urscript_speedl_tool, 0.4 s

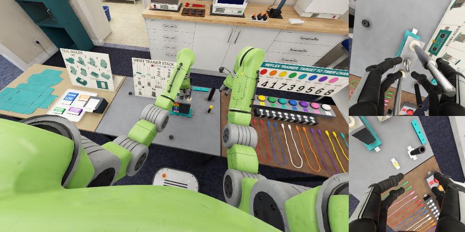R 305 524 484, 5 96 26, 64 -23 73, 63, tips 18 -13 146, 18 66 147, -18 66 147, -18 -13 147. L 51 581 497, 0 100 0, -20 0 98, 72, tips 18 71 146, 18 -18 146, -18 -18 147, -18 18 146. Base. Camera 799, 0 87 50, 100 0 0

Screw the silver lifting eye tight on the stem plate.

speedl(in_tool([0.000, 0.000, 0.000, 0.00, 0.00, 0.00]), a=5) # right
rq_move(128) # right
set_thumb([0.000, 0.000, 0.000]) # right
set_index([0.000, 0.000, 0.000]) # right
set_middle([0.000, 0.000, 0.000]) # right
set_ring([0.000, 0.000, 0.000]) # right
speedl(in_tool([0.020, -0.008, -0.028, -0.08, 0.00, 0.49]), a=5) # left
rq_move(109) # left
set_thumb([0.000, 0.000, 0.000]) # left
set_index([0.000, 0.000, 0.000]) # left
set_middle([0.000, 0.000, 0.000]) # left
set_ring([0.000, 0.000, 0.000]) # left
set_base([0.000, 0.000, 0.000])
